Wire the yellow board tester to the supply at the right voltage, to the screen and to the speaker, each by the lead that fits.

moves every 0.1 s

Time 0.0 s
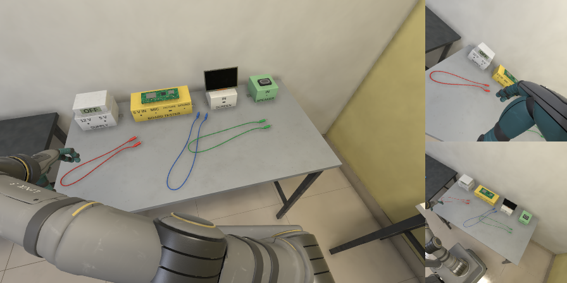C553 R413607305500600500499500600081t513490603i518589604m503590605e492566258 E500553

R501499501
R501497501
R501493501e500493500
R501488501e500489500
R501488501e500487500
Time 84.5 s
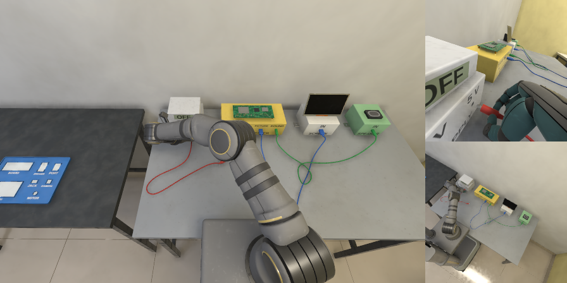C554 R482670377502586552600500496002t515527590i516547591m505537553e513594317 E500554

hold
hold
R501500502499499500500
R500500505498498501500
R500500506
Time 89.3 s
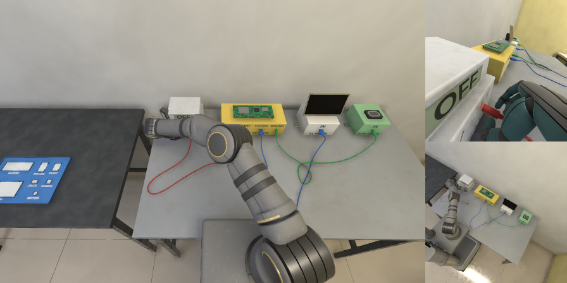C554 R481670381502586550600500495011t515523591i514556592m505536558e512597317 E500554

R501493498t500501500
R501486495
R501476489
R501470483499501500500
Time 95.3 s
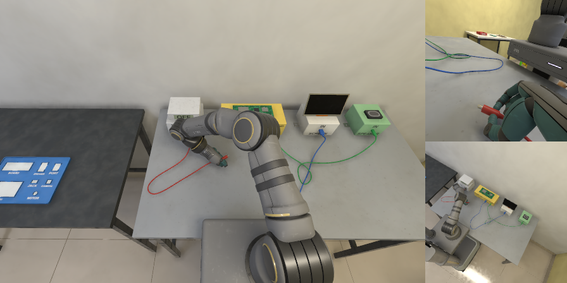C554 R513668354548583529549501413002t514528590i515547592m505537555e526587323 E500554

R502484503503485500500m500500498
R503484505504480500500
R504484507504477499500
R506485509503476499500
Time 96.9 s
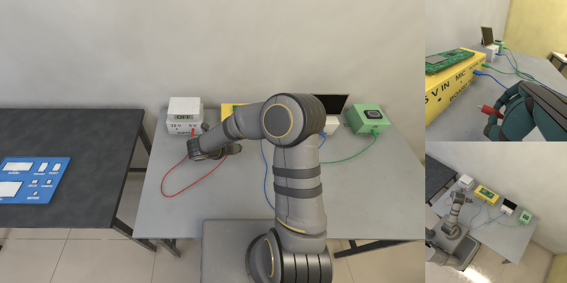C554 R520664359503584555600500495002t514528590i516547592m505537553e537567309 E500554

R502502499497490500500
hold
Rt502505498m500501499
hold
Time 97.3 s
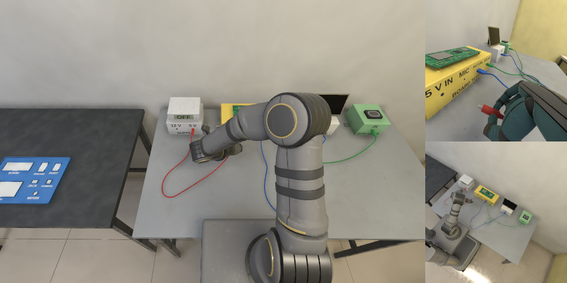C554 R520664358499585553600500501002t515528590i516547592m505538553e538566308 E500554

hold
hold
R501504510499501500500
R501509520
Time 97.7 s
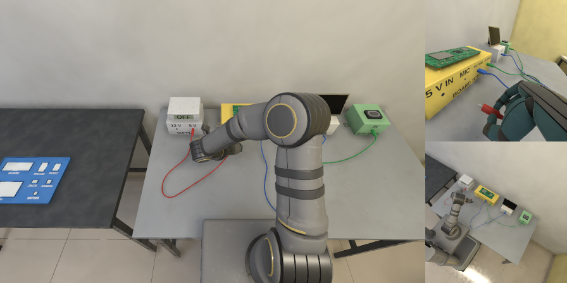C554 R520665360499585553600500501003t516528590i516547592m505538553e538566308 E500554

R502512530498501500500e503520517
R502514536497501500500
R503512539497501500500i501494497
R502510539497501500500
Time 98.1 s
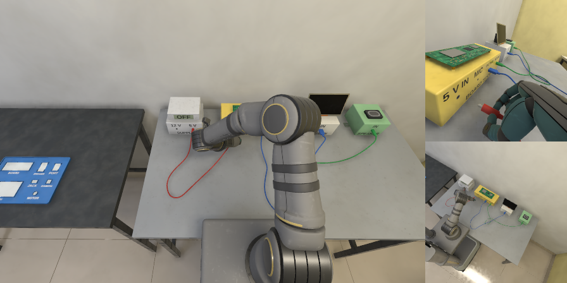C554 R520669371500587550600500500003t516528590i516547592m505538553e539572313 E500554

R501507531t500507497i501493496
R501504520t500508496i501492495
R501501510t501509496i502491495
Rt501505498i501495497
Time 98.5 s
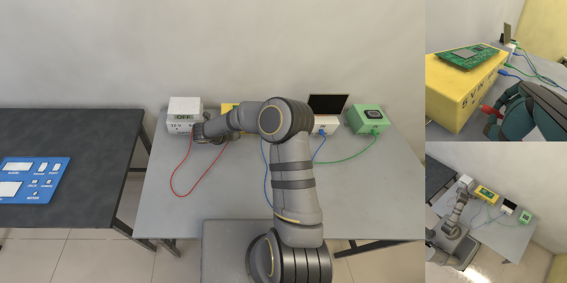C554 R521666379502587549600500497002t515528590i517547591m505538553e537573318 E500554

R501499502
hold
hold
hold
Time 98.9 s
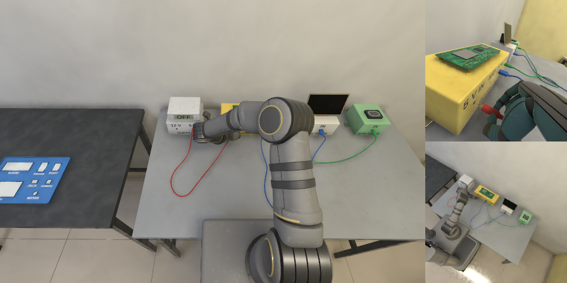C554 R520670377500587549600500499002t516528590i515547591m505538553e538577316 E500554

R501499502500498500500
R500499504500496500500
R501499506
R500500506
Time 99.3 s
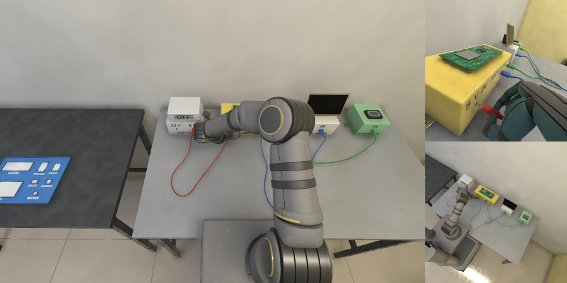C554 R520670379499587549600500502003t516528590i515547591m505538553e539577316 E500554

R500500506
R500500506
hold
hold
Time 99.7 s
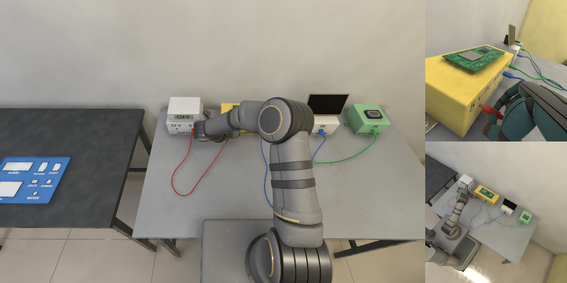C554 R520670380499587549600500503002t515528590i516547591m505538553e538577317 E500554

Rt501507497i501493497
Rt501508497i501492496
Rt502509496i502491495
Rt502510495i502490494
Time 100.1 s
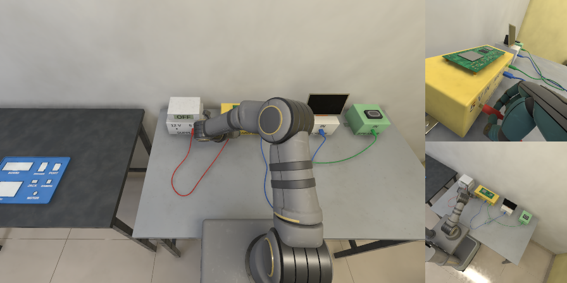C554 R520670380499587549600500503002t515528590i516547591m505538553e538577317 E500554

Rt503514493i503487492
R500499504500503500500t503520488i503481485m500500501
R499499506500506500500t504522486i504479483
R500500508500508500500t504523486
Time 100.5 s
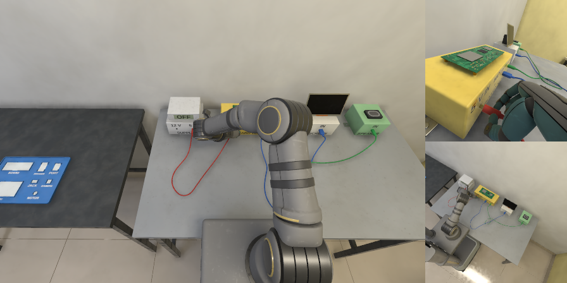C554 R520670380501587549600500499001t514529589i516547591m505538553e538578317 E500554

R500500509500509501500
R500500510500508501500m500500499
R500500510500507500500
R500500509500505500500
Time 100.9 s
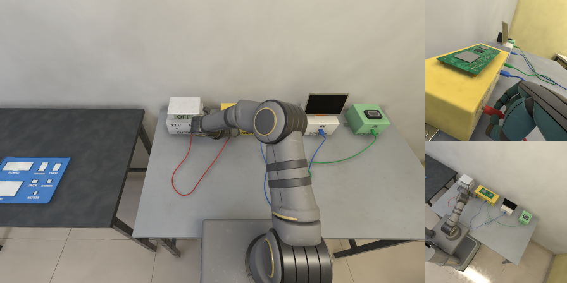C554 R520670382504587548600500491000t512530590i515547591m505538553e537581319 E500554

hold
hold
hold
hold
R500499508500501500500
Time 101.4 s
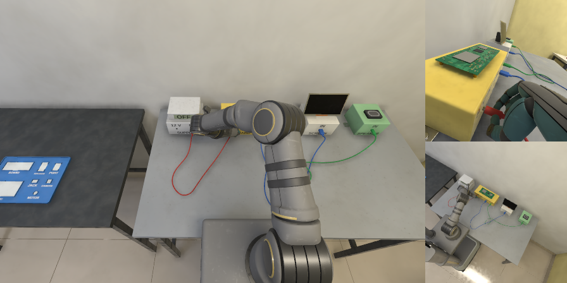C554 R520670382505587548599500489000t511530589i515547591m505538552e536582320 E500554

hold
R500499509500501500500
R499499509500501500500
hold
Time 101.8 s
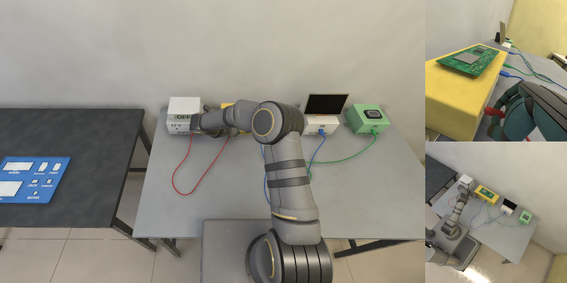C554 R520670383506587548599500487000t510530589i515547591m505538552e536582320 E500554

hold
hold
hold
R500499503500497500500
R500500502500494500500
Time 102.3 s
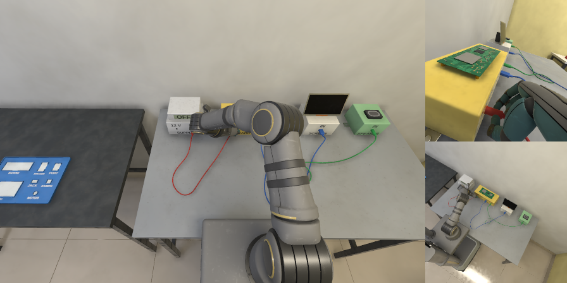C554 R520670383506587548599500488000t511530589i515547591m505538552e536582320 E500554

R500500500500491500500
R500500498500490500500
R500499499500492500500
R500499499
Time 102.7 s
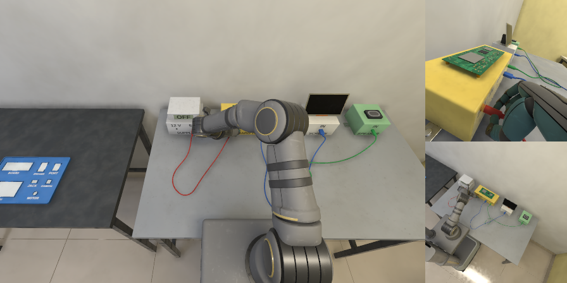C554 R520670382502587549600500497000t512530590i515547591m505538552e537580318 E500554

Rt505522485
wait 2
Rt504517489i504483488
Rt501506497i501493497
Rt500499500i500500501
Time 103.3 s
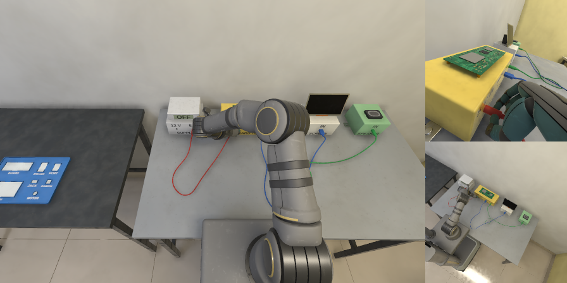C554 R521666384502587549600500496001t512529590i515547591m505538552e537575320 E500554

Rt500499500i500501500
Rt500499499i500502499
Rt500498499i500502499
Rt500495500i499506500m500500502
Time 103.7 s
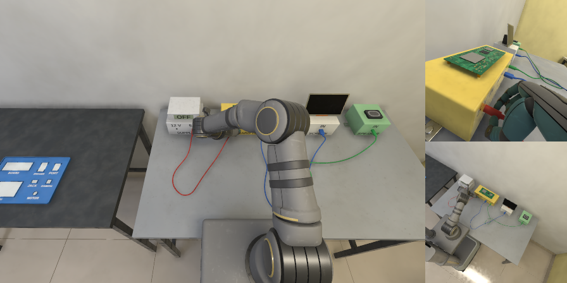C554 R521666384502587549600500496005t512527590i515550591m505538552e537575320 E500554

Rt500489501i498512500m500499505
Rt500486502i498516500
R501500500t500484504i498517503m500500505
Rt501486507i499515507m500500505
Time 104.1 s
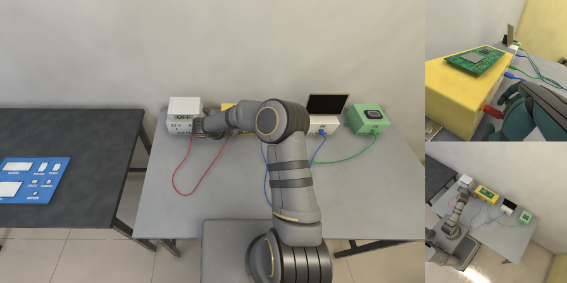C554 R520670382501587549600500498027t512513592i513567592m505537558e537579318 E500554

Ri500509506
Rm500499503
Rt500498501
R500499500
R500493498
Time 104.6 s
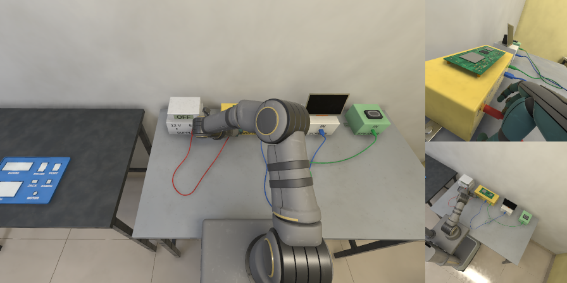C554 R520670382501587549600500498040t513503598i513576598m505536562e537579318 E500554

R500486495
R501476489
R502468482
R504461475
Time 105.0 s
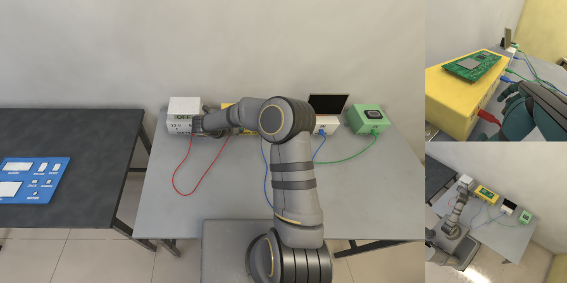C554 R521660382502587549600500496040t513503598i513576598m505536562e538570317 E500554

R508457470
R517455465
R527456462
R540460461
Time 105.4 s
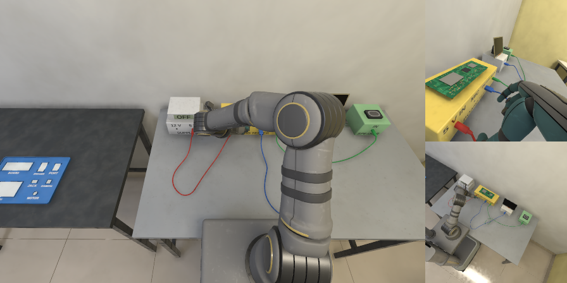C554 R524646372502587549600500496040t513503598i513576598m505536562e541557305 E500554

R547466462
R545476468
R536484477
R523492486
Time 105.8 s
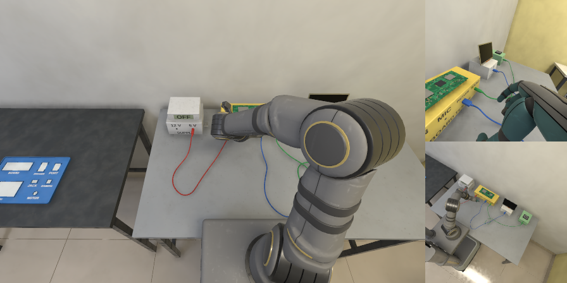C554 R537641359500587549600500499040t513503598i513576598m505536562e544551286 E500554

hold
hold
hold
hold
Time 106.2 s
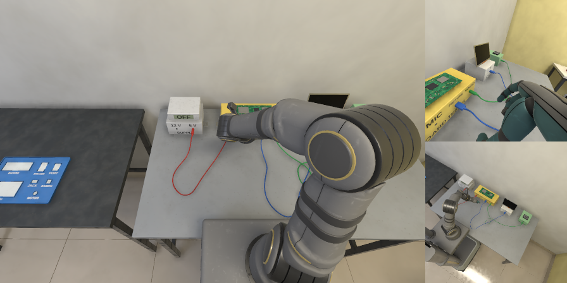C554 R540640357501587549600500498040t513503598i513576598m505536562e544549282 E500554

hold
hold
hold
hold
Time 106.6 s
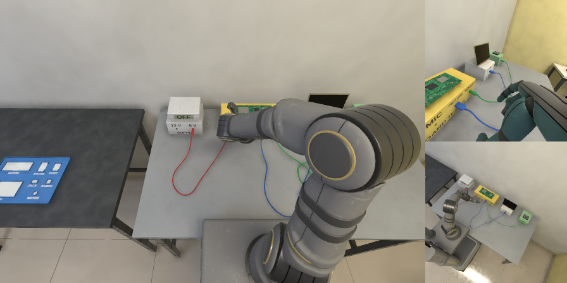C554 R540640357501587549600500498040t513503598i513576598m505536562e544549282 E500554

hold
hold
hold
hold
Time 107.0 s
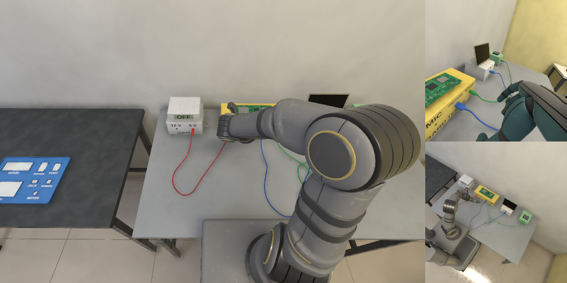C554 R540640357501587549600500498040t513503598i513576598m505536562e544549282 E500554

done
